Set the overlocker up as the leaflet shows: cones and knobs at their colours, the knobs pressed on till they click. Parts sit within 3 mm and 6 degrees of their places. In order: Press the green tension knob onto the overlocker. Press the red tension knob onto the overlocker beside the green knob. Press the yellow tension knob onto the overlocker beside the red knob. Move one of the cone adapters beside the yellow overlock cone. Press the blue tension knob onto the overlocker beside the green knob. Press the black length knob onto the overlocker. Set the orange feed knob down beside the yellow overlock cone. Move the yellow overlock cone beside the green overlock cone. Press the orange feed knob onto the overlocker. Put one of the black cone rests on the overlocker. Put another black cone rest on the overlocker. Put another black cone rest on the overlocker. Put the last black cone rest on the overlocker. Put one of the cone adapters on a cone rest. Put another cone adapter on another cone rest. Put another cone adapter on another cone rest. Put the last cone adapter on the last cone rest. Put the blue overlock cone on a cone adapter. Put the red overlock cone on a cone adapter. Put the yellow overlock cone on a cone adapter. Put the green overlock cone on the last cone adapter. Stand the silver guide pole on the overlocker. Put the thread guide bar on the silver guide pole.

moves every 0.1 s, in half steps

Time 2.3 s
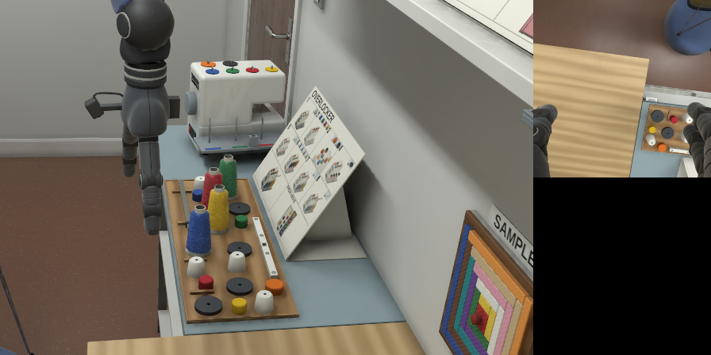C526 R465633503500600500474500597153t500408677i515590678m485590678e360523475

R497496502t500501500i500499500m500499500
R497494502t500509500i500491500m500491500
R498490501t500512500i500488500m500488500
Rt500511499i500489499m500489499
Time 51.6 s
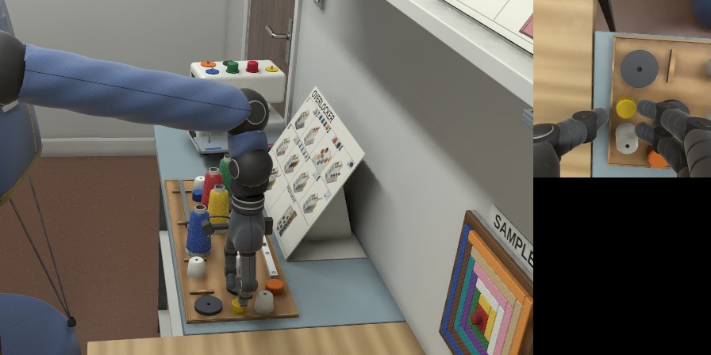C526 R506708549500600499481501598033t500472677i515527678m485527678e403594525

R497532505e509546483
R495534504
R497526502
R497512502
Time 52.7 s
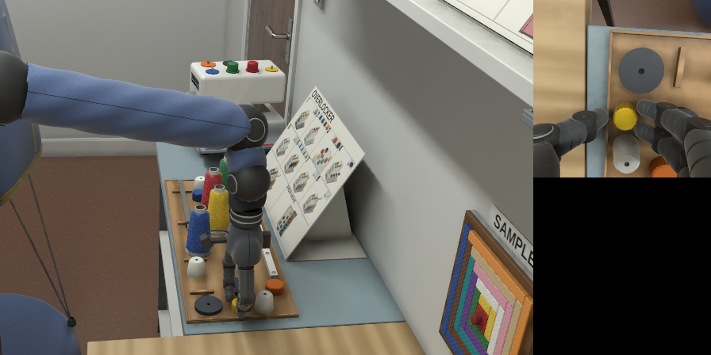C526 R505715549500600500481500598033t500472677i515527678m485527678e404601522

hold
hold
Rt500505500i500495500m500496500
R498498501
Rt500505500i500494500m500496500
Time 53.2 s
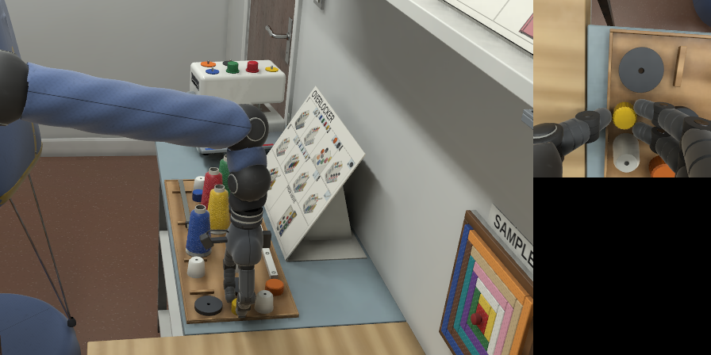C526 R506715549500600500481500598025t500476677i515523678m485524678e404601522

Rt500504500i500496500m500496500
Rt500504499i500497499
R498494504t500513495i500490496m500491497
R498480504t500519492i500485494m500486495
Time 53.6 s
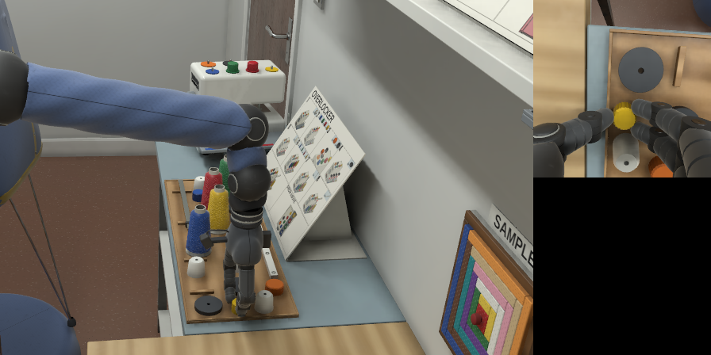C526 R506715549500600500481500598020t500479676i515520678m485522678e404601522

R498460504t500516493i500488495m500488495
R497432512t500516494i500488496m500487496
R495414522t500515494e496466514
R492404542t500516493i500488496m500486495e499456521
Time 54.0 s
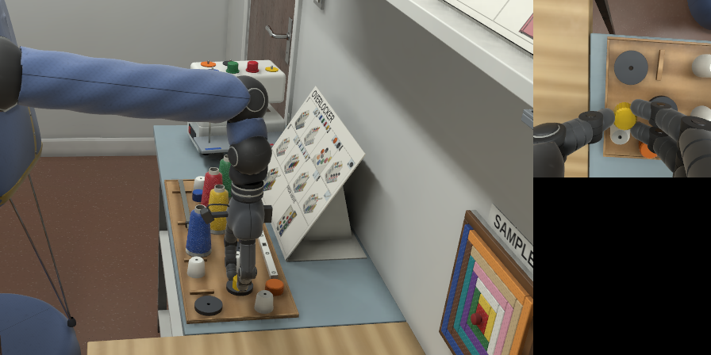C526 R505700552501600500481501598019t500480676i515519677m485522678e402596523

R491408560t500516494i500487496e503456526
R489418577e509460528
R490430587e513464530
R487444597e517462535
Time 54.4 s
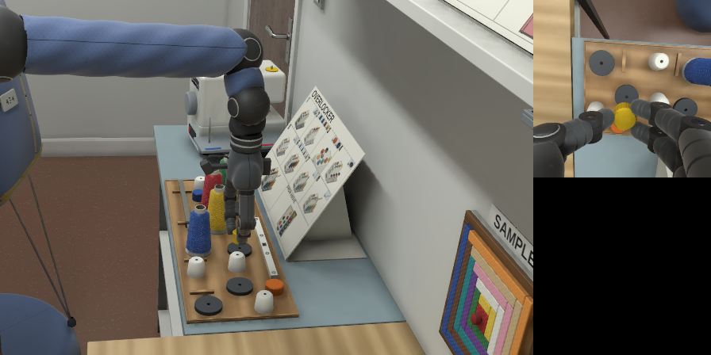C526 R503684569501600499481501598019t500479676i515519678m485521677e402586529

R486454602t500515494i500488496m500488496e516448546
R486460608e517450548
R484466609e522466541
R484474609t500514494i500489496e527478537
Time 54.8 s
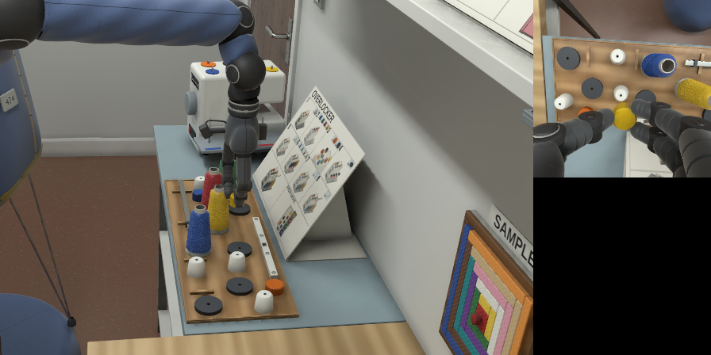C526 R500676592501600499481501598019t500479676i515519678m485521677e406575539

R486476608503502500500e528480539
R485476611t500514495
R485474611
R484474612e530476551
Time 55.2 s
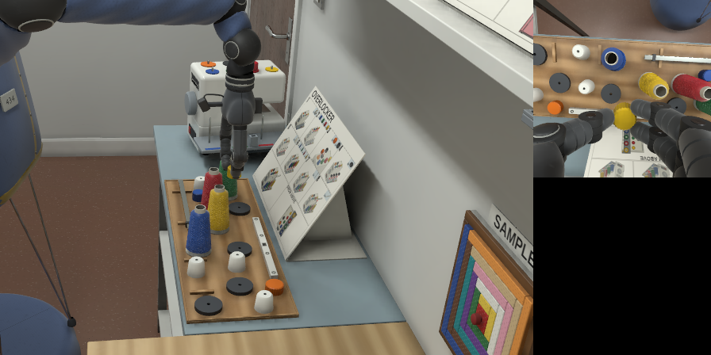C526 R498671615501600499481501598019t500479676i515519678m485521677e412570548

R485474611e519452566
R484472609e519454569
R484472609e525472561
R486476608e529484556
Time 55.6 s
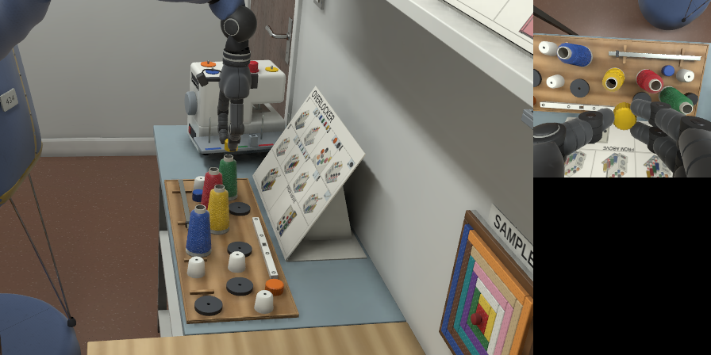C526 R495666639500600499482501598019t500479676i515519678m485521677e416561563

R486476608e531484559
R484474609e530486561
R484474612i500490497m500489496e529486563
R484474609e529488566
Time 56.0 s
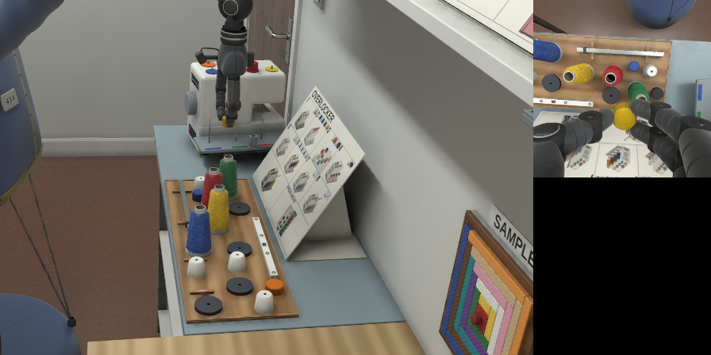C526 R492661662500600499481501598019t500479676i515519678m485521677e422556577

R484474609500502500500e529488569
R484476609e526490571
R484476609e524490573
R484474609e521492575
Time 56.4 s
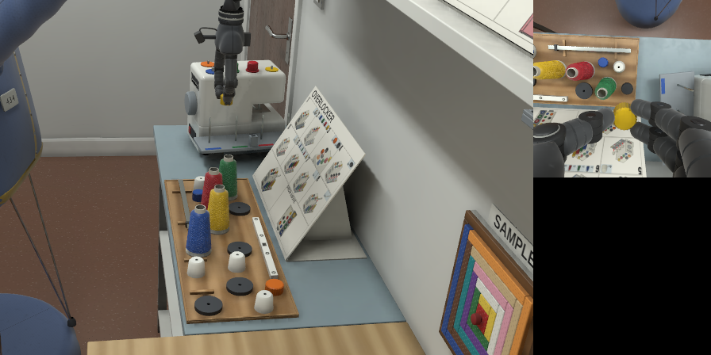C526 R489656685500600499483501598019t500479676i515520678m485521677e427552594

R484474609t500513495e519492576
R485474611e517492580
R485474611e511488583
R487476610e493476595
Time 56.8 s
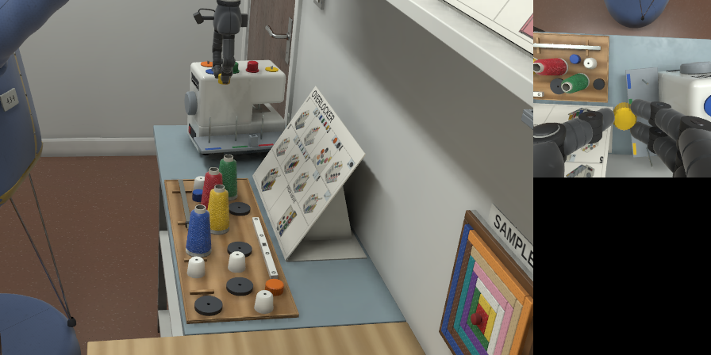C526 R487651709500600499482501598019t500479676i515519678m485521677e430549613

R494476609e488476598
R504476609503500500500e499492600
R517478609e508504601
R536484601
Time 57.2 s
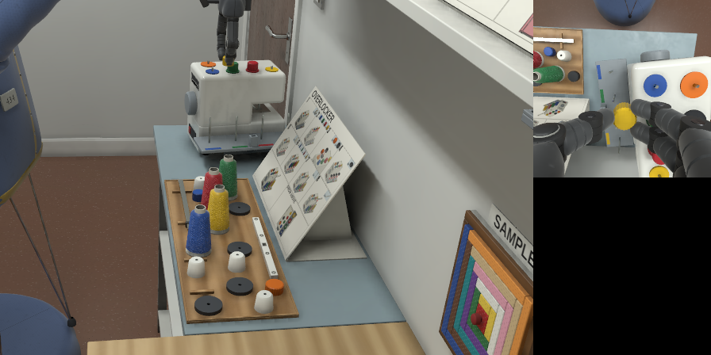C526 R488647729500600499483501598019t500479676i515519678m485521677e428546636

R555488592
R572492578
R585498566
R593508554e513544610
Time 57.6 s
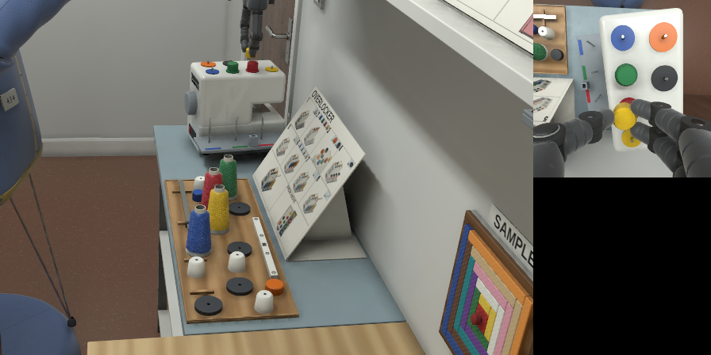C526 R506645748499600500483500598019t500479676i515519678m485521677e431551660

R589516545e514548601
R566524532
R540530519
R518522506
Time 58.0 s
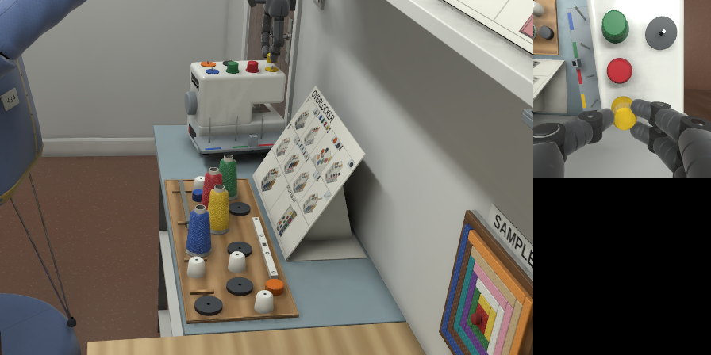C526 R519650754499600499482500598019t500479676i515519678m485521677e433560676

hold
hold
hold
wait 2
R499498498
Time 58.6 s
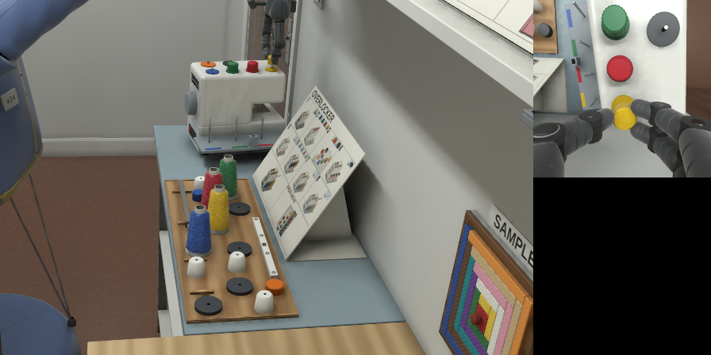C526 R519651754500600500482500598019t500479676i515519678m485521677e434561676

R498500497
hold
hold
hold
R496498501t500520491i500484494m500483493
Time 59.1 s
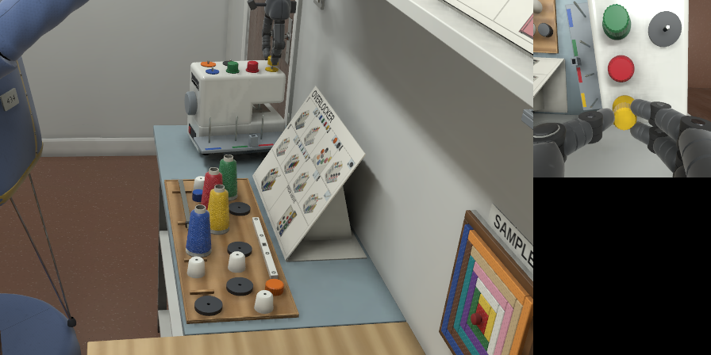C526 R519652753500600500482500598019t500479676i515519678m485521677e434561675

R496502501t500527487i500479491m500477490
R496504501t500528487i500478491
R496508501
R497508500m500477491
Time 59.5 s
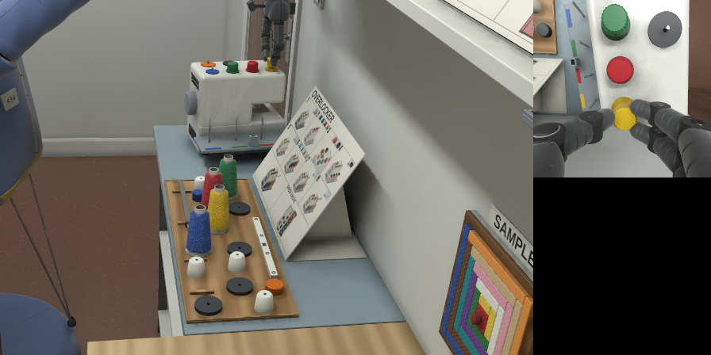C526 R519653754500600500482500598017t500480676i515519677m485521677e435561675

R499508498
R497508500
R497508500
R498508501
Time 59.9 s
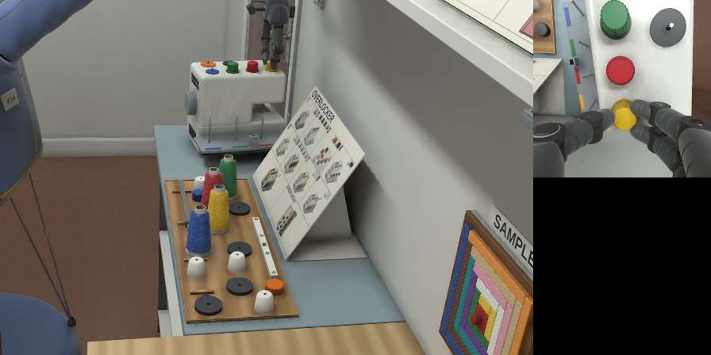C526 R519655753500600500482500598017t500480676i515519677m485521677e436562674

R498510501
R498514501
R498518501
R498520501
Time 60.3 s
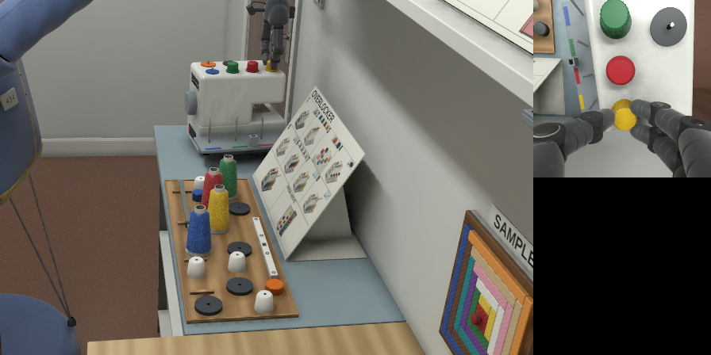C526 R519656753500600500483500598017t500480675i515519677m485521677e437563673

hold
R498498501
hold
hold
